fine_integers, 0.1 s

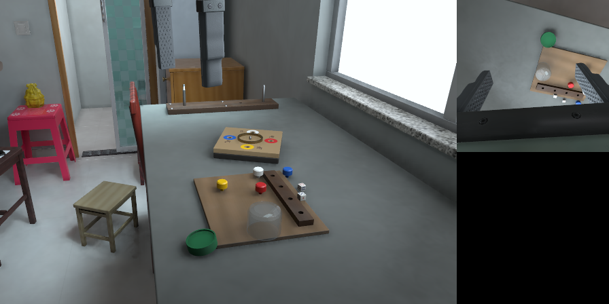R 393 -239 303, 4 -1 -100, 2 100 0, 104. Base. Camera 187 -629 383, 52 76 -39, 83 -56 1
39270,-23921,30310,365,31026,-79,10441,0,0,0

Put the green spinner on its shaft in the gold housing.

40161,-22747,30398,1529,29917,-423,6441,1,1,1
